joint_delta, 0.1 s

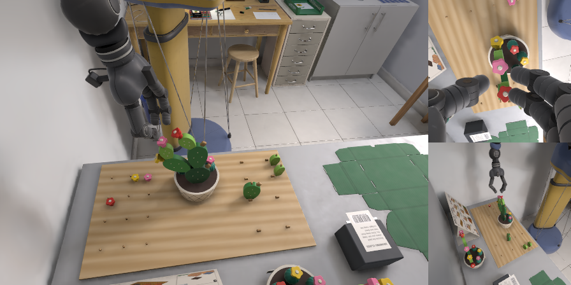R joints 133 40 96 122 57 12 9, 188 -778 346, 20 11 -97, -16 98 8, 25, tips 0 -24 177, 15 23 178, -15 23 178. Torso joints 894. Base. Camera 411 -1126 740, -15 65 -75, 96 28 4

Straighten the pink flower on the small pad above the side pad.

R471486522506475477476499t500500500i500500500m500500500
